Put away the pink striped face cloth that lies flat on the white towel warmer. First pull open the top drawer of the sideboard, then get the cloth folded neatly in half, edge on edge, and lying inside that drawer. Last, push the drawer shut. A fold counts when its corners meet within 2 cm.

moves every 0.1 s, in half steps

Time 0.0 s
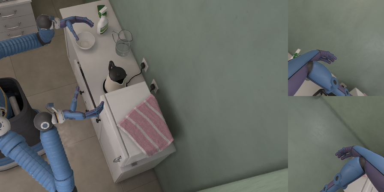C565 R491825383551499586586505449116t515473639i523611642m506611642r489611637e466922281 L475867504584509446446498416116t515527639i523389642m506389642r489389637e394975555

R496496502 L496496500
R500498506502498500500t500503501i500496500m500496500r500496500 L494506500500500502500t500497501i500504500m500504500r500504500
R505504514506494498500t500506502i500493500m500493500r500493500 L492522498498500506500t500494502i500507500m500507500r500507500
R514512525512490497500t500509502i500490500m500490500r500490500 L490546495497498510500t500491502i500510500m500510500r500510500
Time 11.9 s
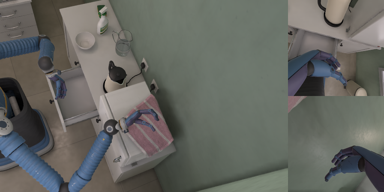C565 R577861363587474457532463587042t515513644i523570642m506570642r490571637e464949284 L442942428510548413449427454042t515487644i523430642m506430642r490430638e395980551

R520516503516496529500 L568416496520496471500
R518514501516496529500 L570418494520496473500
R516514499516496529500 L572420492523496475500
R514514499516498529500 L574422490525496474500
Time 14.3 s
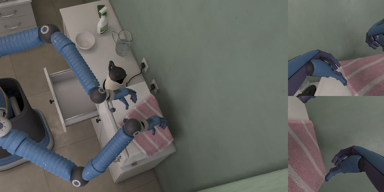C565 R585886364547587484568476569042t515513644i523570642m506570642r490571637e481933305 L548886400552584482432528433042t515487644i523430642m506430642r490430638e426862491

hold
R496496500 L496498500500500498500
hold
hold
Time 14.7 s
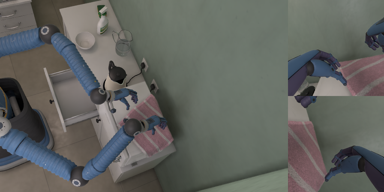C565 R585886364546587484569476569042t515513644i523570642m506570642r490571637e481932305 L548887399553583482432529433042t515487644i523430642m506430642r490430638e426862491

hold
hold
R498494502
hold
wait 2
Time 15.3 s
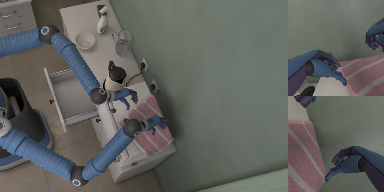C565 R585886364546587484569476569042t515513644i523570642m506570642r490571637e481932306 L548887399553583482432529433042t515487644i523430642m506430642r490430638e426862491

R502502500 L506508498496500502500
R508510498496500502500 L518520495494500506500
R518520495492500506500 L534536494491500511500
R524526493490500509500 L542546492487500511500
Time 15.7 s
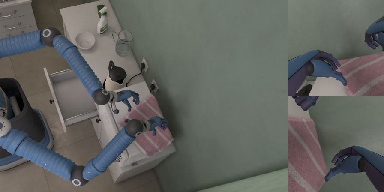C565 R587889363544588482569480569042t515513644i523570642m506570642r490571637e481932306 L552891398549584479431523432042t515487644i523430642m506430642r490430638e429867488

R528530492491500511500 L546552491485500513500
R528532492489500511500 L542550492487500513500e523552449
R526530492489500511500 L530538494490500509500
R521526491490502509500 L518526497494500504500
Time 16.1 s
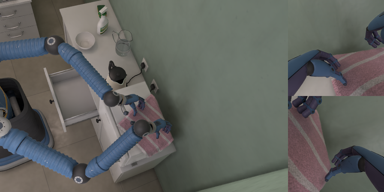C565 R594897361537590475570491570042t515513644i523570642m506570642r490571637e483931310 L561902396542586471429511430042t515487644i523430642m506430642r490430638e433876482

R516518495492502506500 L506518500496500502500
R510512497 L498516500
R504502500498500502500
hold
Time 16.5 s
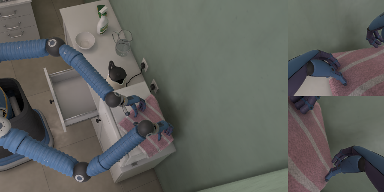C565 R597900360534590472571495570042t515513644i523570642m506570642r490571637e484931311 L562906395541586470429509430042t515487644i523430642m506430642r490430637e434878481

Lr499499500
hold
hold
L498500502t500501500r499499501
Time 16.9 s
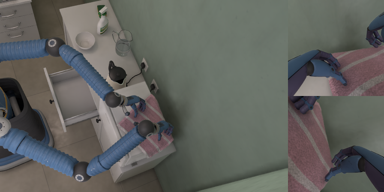C565 R597900360533590472571496570042t515513644i523570642m506570642r490571637e484931312 L562906395541586470429509430042t515487644i523430642m506430642r490430637e434878481

hold
hold
hold
hold
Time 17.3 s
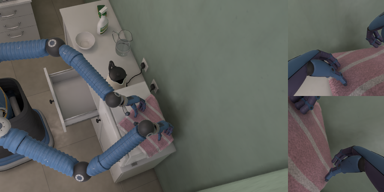C565 R597900360533590472571496570042t515513644i523570642m506570642r490571637e484931312 L562906395541586470429509430042t515488644i523430642m506430642r490430637e434879481

hold
Lr499498502
hold
hold
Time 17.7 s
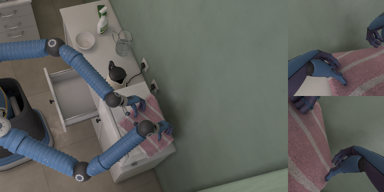C565 R597900360533590472571496570042t515513644i523570642m506570642r490571637e484931312 L562906395541586470429509430042t515488644i523430642m506430642r490430637e434878481

Lr499497501
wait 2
Lt500499500
hold
Lr499497502
hold
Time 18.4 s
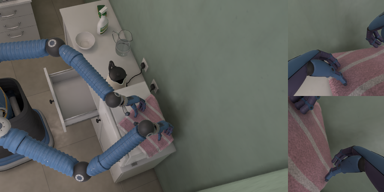C565 R597900360533590472571496570042t515513644i523570642m506570642r490571637e484931312 L562906395541586470429509430042t515487644i523430642m506430642r489430637e434878481

R496496500 L492502504
R496498500 L487502511r499496501
R498502502 L481502517r499497501
R498502502 L475504520t500501500
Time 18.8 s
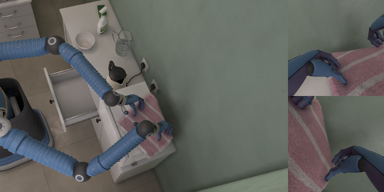C565 R597901360533590472571496570042t515513644i523570642m506570642r490571637e484931311 L560906397541586470429510430041t515486644i523430642m506430642r490427638e433878484

R496504502 L475502522
R496504500 L475502522
R496504500498498500500 L477502519t499501500r499500501e499502516
R498502500 L479502517
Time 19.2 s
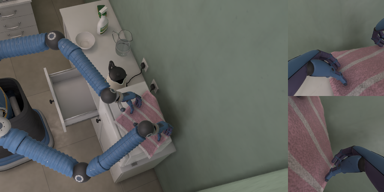C565 R597903360533590471571497571042t515513644i523570642m506570642r490571637e484932311 L556906401541586470429510430042t515487644i523430642m506430642r490428638e432877491

R498502502 L483498511r499501500
L490490507
R496498500 L494488502r499501500
hold
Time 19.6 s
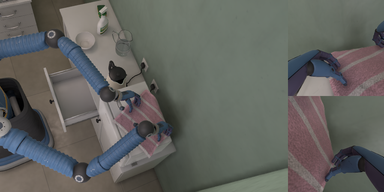C565 R597904360533590471571497571042t515513644i523570642m506570642r490571637e483932311 L555905402541586470429509430042t515487644i523430642m506430642r489429638e431876493

hold
Lr501501500
R496494502
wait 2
R498496504
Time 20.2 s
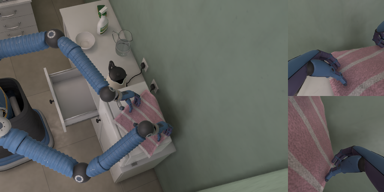C565 R597904360533590471571497571042t515513644i523570642m506570642r490571637e483932310 L554904402541586470429509430042t515487644i523430642m506430642r490430638e431876493

R499500512500498498500 L500500502500498500500
R501504520500496498500 L502504502500494500500
R501506516 L500506500
R498504508 L498504500
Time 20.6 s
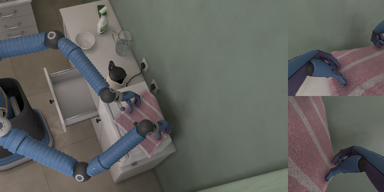C565 R597905363534589472569496572042t515513644i523570642m506570642r490571637e484933312 L555906402541586471431509428042t515488644i523430642m506430642r490430637e432876492

R496502500 Lr500499500
R496502500 L498500502r499499500
R496502500 L498500502
R496502502
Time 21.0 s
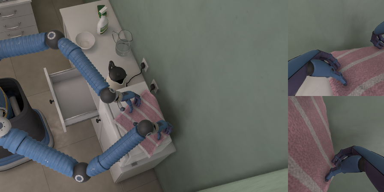C565 R597906362535589472569496572042t515514644i523570642m506570642r490571637e483934311 L555906402541586471431509428042t515488644i523430642m506430642r490430637e432876492

R498504502t500499500
hold
L498502502t500499500
Rt501502500i500499500m500498500r500498500 Li500502500m500502500r500501501
Rt501505500i500496500m500495500r500495500 Lt500495500i500505500m500505500r500504501
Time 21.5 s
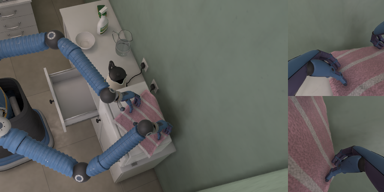C565 R597906363535589472569496572041t514514644i523569642m506569642r490569637e483934311 L555906402541586471431509428041t515487644i523431642m506431642r490430637e432876492

R498502500r500495500 L498500502i500505500m500505500
Rt501505500i500496500m500495500r500495500 Lt500495500i500505500m500505500r500505500
Rt501505500i500496500m500495500r500495500 Lt500495500i500505500m500505500r499505500
Rt501505500m500495500r500495500 Lt500495500i500505500m500505500r499505500
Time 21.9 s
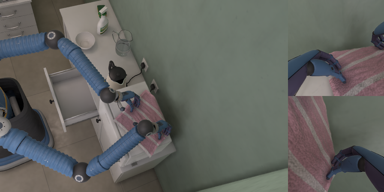C565 R597906363535589472569496572029t514520644i522565642m506562642r490562637e483934311 L555906402541586471431509428027t515480644i523438642m506438642r490434637e432876492

Rt501505500i501496500m500495500r500495500 Lt500495500i500505500m500505500r499505500
Rt501505500i501496500m500495500r500495500 Lt500495500i500505500m500505500r500505500
Rt501505500m500495500r500495500 Lt500495500i500505500m500505500
Rt501505500i500496501m500495500r500495500 L498500500t500495500i500505500m500505500r500504501
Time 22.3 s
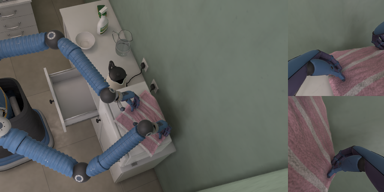C565 R597906363535589472569496572019t514524644i523561642m506556642r490556637e483934311 L555906402541586471431509428015t515474644i523445642m506444642r490439637e432876492

Rt501505500m500495500r500495500 Lt499495500i500505500m500505500r499504501
Rt501505500i500496500m500495500r500495500 Lt499496500i500505500m500506500r499504501
Rt501505500i500495500m500495500r500495500 Lt500496500i500506500m500506500r500505500
Rt501505500i500495500m500495500r500495500 Li500506500m500506500r500505500
